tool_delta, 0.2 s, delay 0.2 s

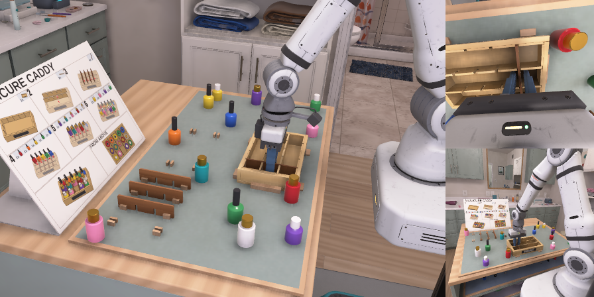R 140 561 901, 0 100 0, -26 0 -97, 16. Base. Camera 601, 2 50 87, 100 -4 0

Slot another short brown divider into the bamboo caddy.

R500500478 B500500500
